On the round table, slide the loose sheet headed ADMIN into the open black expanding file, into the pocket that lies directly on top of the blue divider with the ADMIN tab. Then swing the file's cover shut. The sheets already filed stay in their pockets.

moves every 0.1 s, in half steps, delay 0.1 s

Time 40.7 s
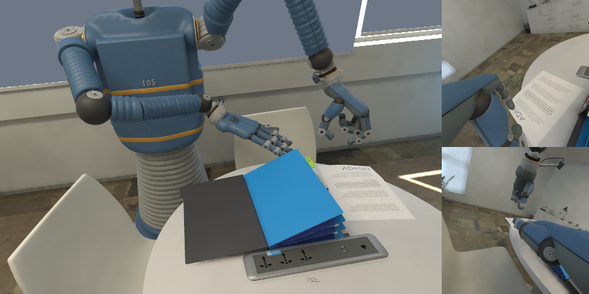C531 R530658490531595501580475446046t592665619i547729654m508745663r470733653e392578447 L606632463482598493406485530027t529462676i530388678m510430619r482435606e533468492

Rr499500500 L503494507500492503500
hold
R497496500r499500500 L496496502500500500500
hold
hold
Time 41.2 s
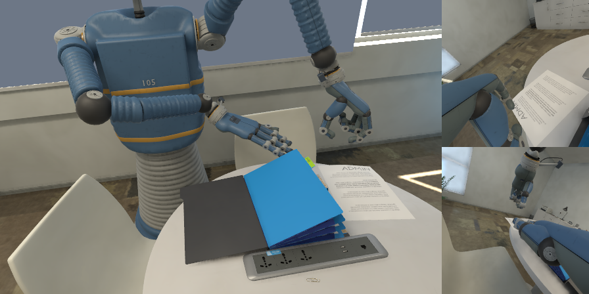C531 R530658490531595501580475446046t592665619i547729654m508745663r470731655e392578447 L607632463481598492405484527027t529462676i530388678m510430619r482435606e535467494

Lt500504506i500497505m500500507
Lt500515517i502476519m499498530
Lt501533522i506458521m498465565
Lt501544514i507459512m500414568
Rr499500499 Lt498538503i509473501m502419544
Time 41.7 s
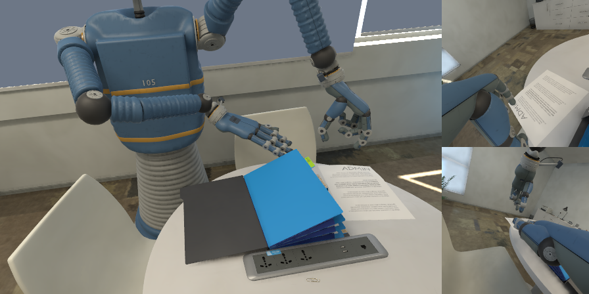C531 R530658490531595501580475446046t592665619i547729654m508745663r470731655e392578447 L607632463481598492405484527099t530495699i535346701m508394688r482435606e535467494

Lt497521498i506489499m503449512
Li504495499m501479500
Rr498500500 Lt499503499m500486499
Rr498502499 Lm500490500
hold
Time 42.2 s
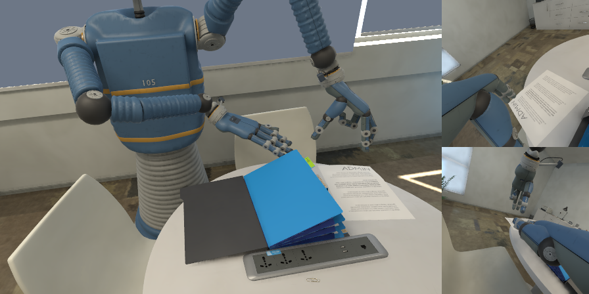C531 R530658490531595501580475446046t592665619i547729654m508745663r469730656e392578447 L607632463481598492405484527154t527517696i541333699m511333699r482435606e535467494

hold
Rr499501498
Rr499502497
Rr499502497
Rr499502498
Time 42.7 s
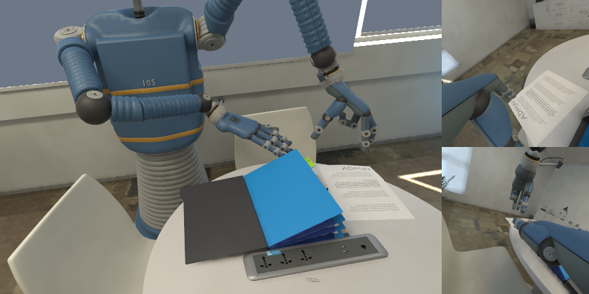C531 R530658490531595501580475446046t592665619i547729654m508745663r469732655e392578447 L607632463481598492405484527154t527517696i541333699m511332700r482435606e535467494

Rr499501499
hold
hold
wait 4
Rr499500499
hold
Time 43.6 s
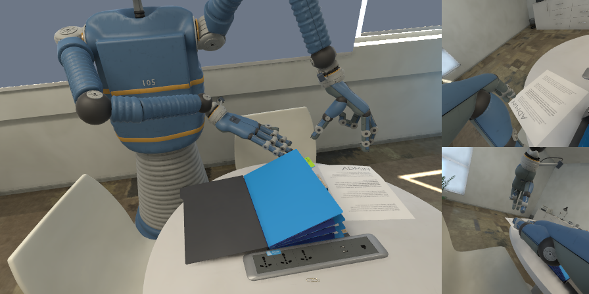C531 R530658490531595501580475446046t592665619i547729654m508745663r469731655e392578447 L607632463481598492405484527154t527517696i541333699m511332700r482435606e535467494

hold
hold
Rr499501499
hold
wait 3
L502496504500494503500t499489502i500505501m500505500
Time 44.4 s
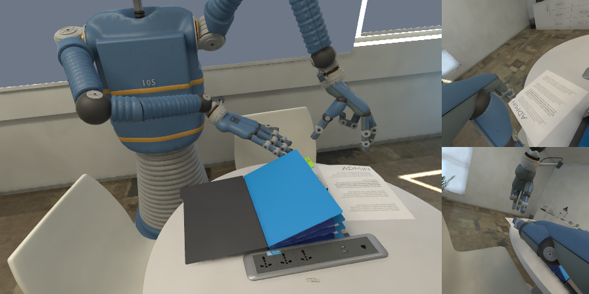C531 R530658490531595501580475446046t592665619i547729654m508745663r469730656e392577447 L606632463481598492405484527154t527517696i541333699m511332700r482435606e535467494

L506498509500488507500t499482502i500512501m500512500
L516498516498478513500t500484501i500513500m500512500
L519498521496472519500t500489500i500510500m500512500
L526498526495466521500t500489500i500511500m500512500
Rr499502499 L524500525494462525500t500486500i500512500m500512500
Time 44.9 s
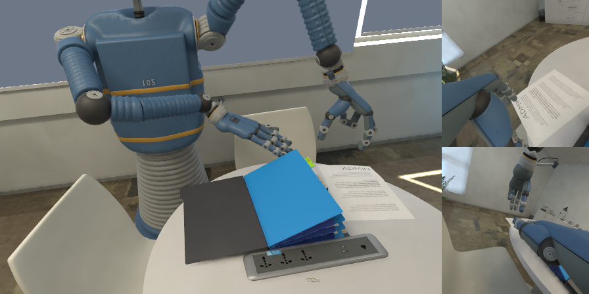C531 R530658490531595501580475446046t592665619i547729654m508745663r469730656e392578447 L609632466473595488404474512119t527495698i541351700m511350700r482435606e549465510

L524500525494462525500t500486500i500511500m500512500
Rr499502498 L523502523491462526500t500490500i500511500m500512500
Rr499499500 L521506525490464525500t500491500i500511500m500512500
Rr499499501 L523510523487464525500t500492500i500511500m500512500
Rr499502497 L523512523485464524500t500492500i500511500m500512500
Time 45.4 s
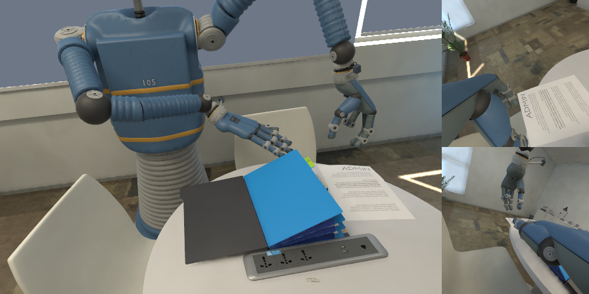C531 R530658490531595501580475446046t592665619i547729654m508745663r470730657e392578447 L614633470461588473411456487082t527477698i541370700m511369700r482435606e567470534

L524512525485464524500t500492500i501512500m500512500
L521514525484464523500t500492500i500512500m500512500
L520516524481464523500t500491500i500506500m500505500e553558570
L520520524479464522500t500498500i500505500m500505500e547558561
L521520522478466521500t500497500e543560560
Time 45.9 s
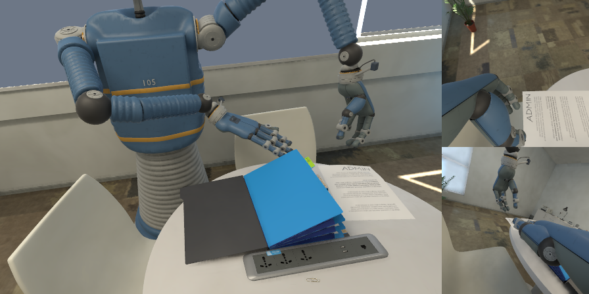C531 R530658490531595501580475446046t592665619i547729654m508745663r470732655e392577447 L619637474456575451427438472056t527466698i542384700m511383700r482435606e578480552

L520520520478468521500t500500499m500502500e539558552
Rr498501498 L518520520479470519500t500499500m500501500e532550535
L516522519478470516500t500499500i500501500m500501500e526542516
L514522518481472513500t500496499i500502499m500502499r500500496e521538505
Rr499501499 L514520515479474512500t500499500i500501500m500501500r500500501e520538502
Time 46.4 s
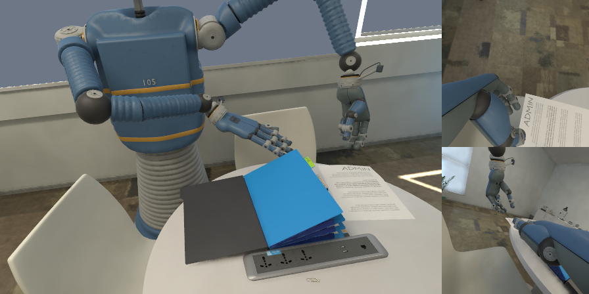C531 R530658490531595501580475446046t592665619i547729654m508745663r469731654e392577447 L624641476460559430444423469052t527464698i542387700m511387699r482435605e584488562

Rr499500500 L512520514480476510500i500499500r500500501e520540500
L512522514479476509500e520542500
L512522514480476508500e520544500
Rr498501500 L511526513479474509500t500499500e522548501
L512526514477474508500e523552502
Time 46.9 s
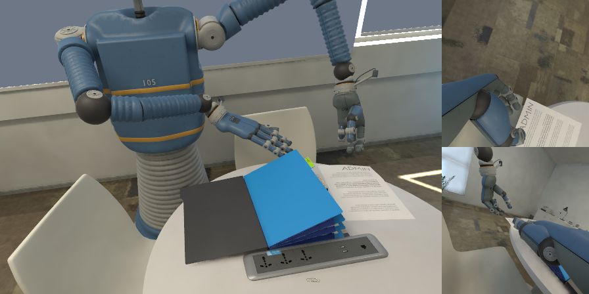C531 R530658490531595501580475446046t592665619i547729654m508745663r470731656e392578447 L627646478469543415455415473052t527464698i542387700m511387700r482435606e587495564

Rr498502499 L512530514474472509500e526560501
Rr498502498 L512534514473470507500e527570507
Rr499500499 L512540514470468508500e529580508
Rr499501498 L512544511469466505500e528590505
Rr499499500 L513546509469466505500e528596503
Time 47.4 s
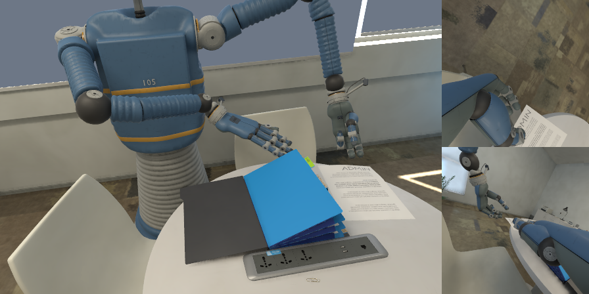C531 R530658490531595501580475446046t592665619i547729654m508745663r469730657e392577447 L632653479486523404466408483051t527464698i542387700m511387700r482435606e592508566

Rr499503497 L513544507470468508500e524596500
L510538500474474516500e520588500
Rr498503497 L507530490480484525500e515572493
Rr498500499 L502524480487494532500e511560488
Rr499498501 L500518476490502537500e509552484
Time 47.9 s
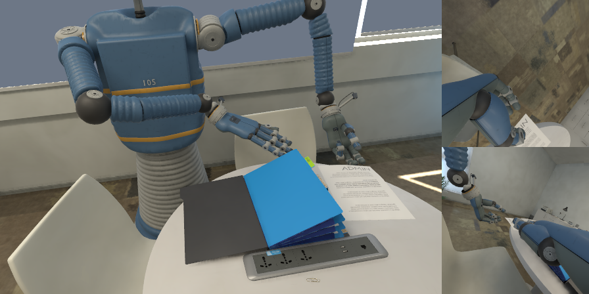C531 R530658490531595501580474446046t592665619i547729654m508745663r469732655e392577447 L635661478501503400480402497051t527464698i542386700m511387700r482435606e596524565

Rr499499500 L499514477494506535500e507548490
Rr498503496 L497510483496506529500
L497504490499504519500
Rr498504495
L498496499500502503500
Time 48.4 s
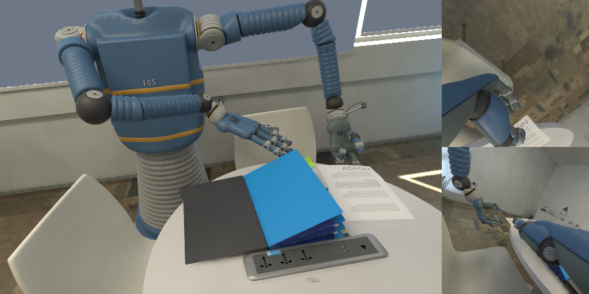C531 R530658490531595501580475446046t592665619i547729654m508745663r469732654e392578447 L635664474497499400500400501051t527464698i542386700m511387700r482435606e597530564

hold
Rr499501499 L497496500
hold
Rr499500500 L494494498
L495494489
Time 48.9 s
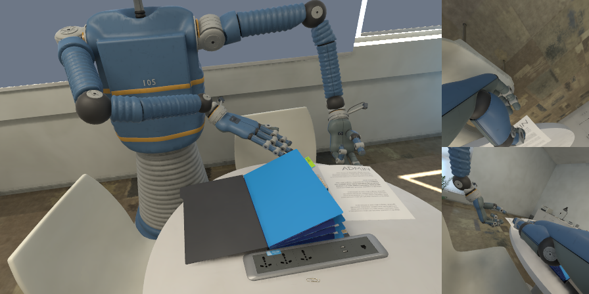C531 R530658490531595501581475446046t592665619i547729654m508745663r469732654e392577447 L635664474496500400500400500051t527464698i542386700m511387700r482435606e597530564

Rr499500500 L496494478
L496494468
L495494462t500495500i500505500m500505500
L493494458
Rr498501499 L494494461i500505500m500505500
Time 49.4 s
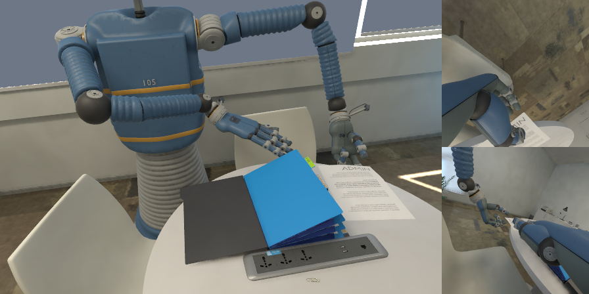C531 R530658490531595501580475446046t592665619i547729654m508745663r470731655e392577447 L635664467496499400500400501044t527460698i542390700m511391700r482435606e597532565

L493494465t500496500i500505500m500505500
L495492469i500505500
L495494472503500500500t500496500
L494494474t500499500i500501500
L495496479t500495499i500502499m500503499r500500497
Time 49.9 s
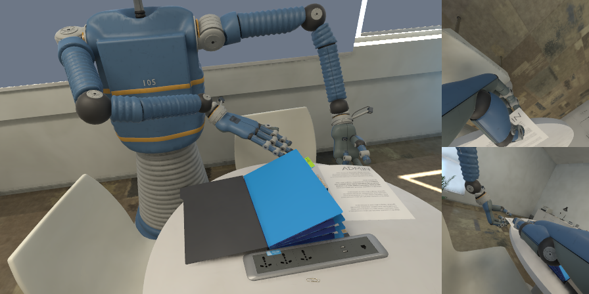C531 R530658490531595501580475446046t592665619i547729654m508745663r469731655e392577447 L635664460496500400500400500034t527455698i542396700m511396700r482435606e597534565

L495494487t500499500i500501500m500501500r499500500
Lt500497499i500502499m500502499r500500499
Lt499501500i500499500m500499500r500500502
hold
Lt499498501i500502501m501503501
hold
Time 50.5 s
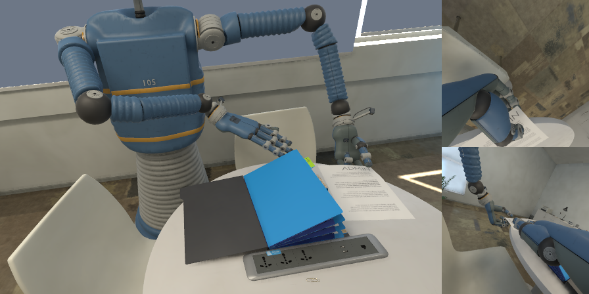C531 R530658490531595501580475446046t592665619i547729654m508745663r469731655e392577447 L635664458496501400500400499031t526454697i542397699m511397699r482435606e597534565

Lt500496500i500504500m500504500
Lt500495500i500505500m500506500
Lt500495500i500505500
Lt500496500i500505500m500505500
Lt500495500i500505500m500506500
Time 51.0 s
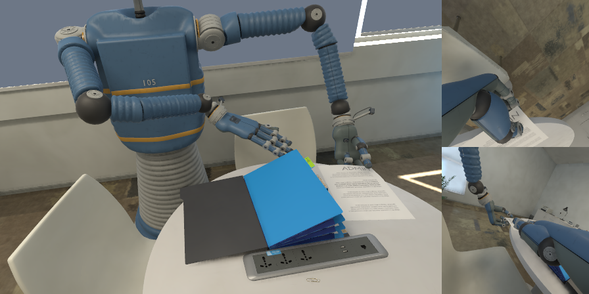C531 R530658490531595501580475446046t592665619i547729654m508745663r469731655e392577447 L635664458496501400500400499017t526447698i542404700m511405700r482435606e597534565

Lt500496500i500505500
Lt500496500i500505500m500506500
Lt500495500i500506500m500506500
Lt500495500i500506500m500506500
Rr498501498 Lt500495500i500506500m500506500
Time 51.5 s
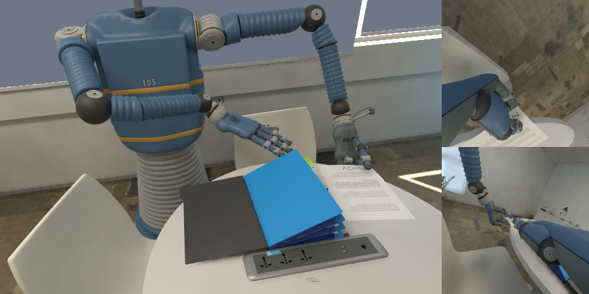C531 R530658490531595501580475446046t592665619i547729654m508745663r469731655e392577447 L635664458496501400500400499002t527440698i542412700m511414700r482435606e597534565

Lt500495500i500506500m500505500
Lt500495500i500506500
Lt500494499
Lt500495499m499504499
Rr499501499 Lt500492497i499505498m499505497r500500498
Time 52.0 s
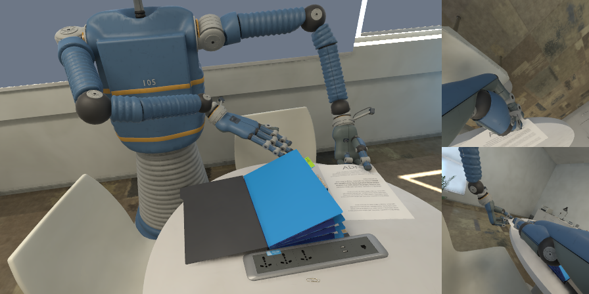C531 R530658490531595501580475446046t592665619i547729654m508745663r469731655e392577447 L635664458496501400500400499000t527438699i543418701m511417701r482435606e597534565

Lt501488496i498506497m499507496r500500495
Lt501487496i498506498
Lr500500495
Lr500500495
hold
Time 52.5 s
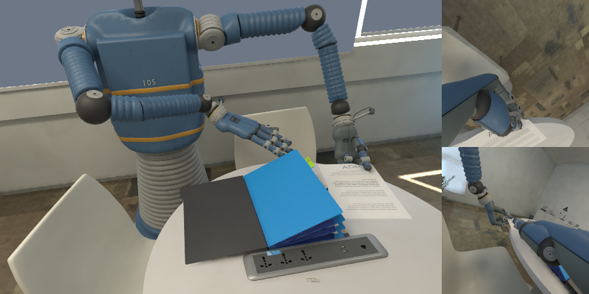C531 R530658490531595501580475446046t592665619i547729654m508745663r470731655e392577447 L635664458496501400500400499000t526438699i542419700m511417701r482435599e597534565

Rr498502498 L493492503r500499496
Lr500499496
Lr500499496
L493494503r500499496
L493494503
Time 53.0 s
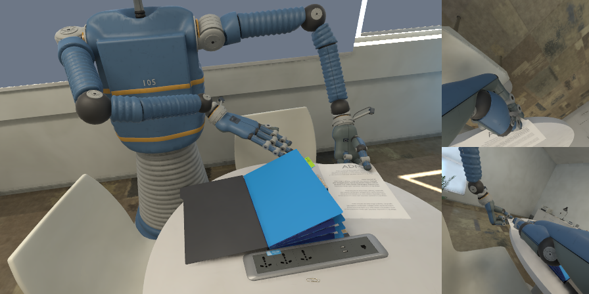C531 R530658490531595501580475446046t592665619i547729654m508745663r469732655e392577447 L634663458496501400500400499000t526438699i542419700m511417701r482434593e597534565

Lr500498498
Lr500498498
L496488502
Rr498500499 L496480502
L494468501
L492456501498500499500e497468480
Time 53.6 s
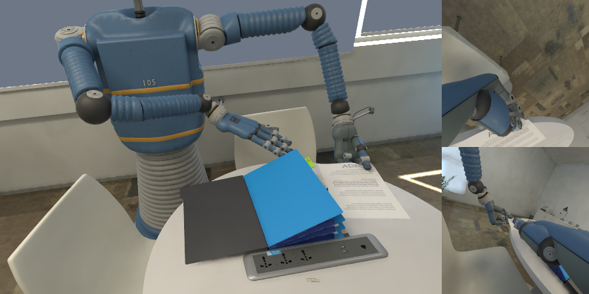C531 R530658490530595501580475446046t592665619i547729654m508745663r469731656e392577447 L634662458496501400500400499000t526438699i542419700m511417701r481432590e597532564

Rr499501499 L484444498500498497500e494452467
Rr499500500 L479432495499498494500e491438461
L469426492499498492500e485426452
Rr499501499 L465420490499496492500e481422454
Rr498501499 L463418490498496489500e476422444
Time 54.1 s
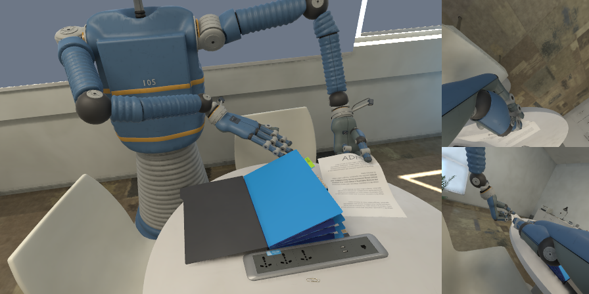C531 R530658490530595501581475446046t592665619i547729654m508745663r470730656e392577447 L631650457499501400496400499000t526438699i542419700m511417701r481432590e594515555

L462416488498496489500e473424449
Rr498502499 L462416488498498489500e471430457
L460416486497498490500e468432455
Rr498502498 L461418489497498490500e463434449
L462416488497498490500e461434452
